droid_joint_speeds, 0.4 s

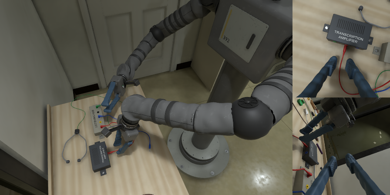R joints 32 37 -50 87 -7 21 143, 662 -81 139, 65 75 11, 4 -18 98, 22. L joints 92 15 -116 75 -119 66 49, 676 70 45, 34 0 -94, -2 -100 -1, 22. Camera 723 413 784, -28 -56 -78, -89 45 0

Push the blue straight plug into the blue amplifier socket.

[0.00, 0.00, 0.00, 0.00, 0.00, 0.00, 0.00, 0.82, 0.16, -0.23, -0.17, 0.47, -0.42, 0.94, 1.78, 0.82]
